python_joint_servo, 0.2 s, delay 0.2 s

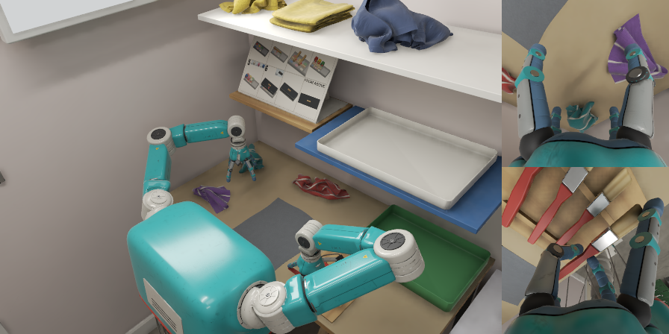R joints 111 62 -100 140 -84 65 96, 302 -175 65, 0 0 -100, -100 0 0, 12, tips 0 -13 122, 90 0 114, 0 12 122, -89 0 114. L joints 86 77 -68 98 -79 94 -139, 487 353 141, 0 0 -100, -100 -1 0, 126, tips 0 73 123, 73 0 123, 0 -73 123, -73 0 123. Torso joints 303. Base. Camera -340 -722 1153, 51 62 -59, 73 -68 -8
right.servo_j([1.936, 1.074, -1.742, 2.448, -1.466, 1.139, 1.683])
right.gripper.move(0.012)
right.move_thumb(0.000, -0.013, 0.122)
right.move_index(0.090, 0.000, 0.114)
right.move_middle(0.000, 0.012, 0.122)
right.move_ring(-0.089, 0.000, 0.114)
left.servo_j([1.506, 1.336, -1.185, 1.707, -1.387, 1.634, -2.418])
left.gripper.move(0.126)
left.move_thumb(0.000, 0.073, 0.123)
left.move_index(0.073, 0.000, 0.123)
left.move_middle(0.000, -0.073, 0.123)
left.move_ring(-0.073, 0.000, 0.123)
torso.move(0.303)
base.move(0.000, 0.000, 0.000)

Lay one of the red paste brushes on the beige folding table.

right.servo_j([1.950, 0.817, -1.689, 2.171, -1.376, 1.154, 1.657])
right.gripper.move(0.000)
right.move_thumb(0.000, 0.000, 0.114)
right.move_index(0.085, 0.000, 0.118)
right.move_middle(0.000, -0.008, 0.109)
right.move_ring(-0.085, 0.000, 0.118)
left.servo_j([1.503, 1.335, -1.187, 1.708, -1.389, 1.631, -2.419])
torso.move(0.304)
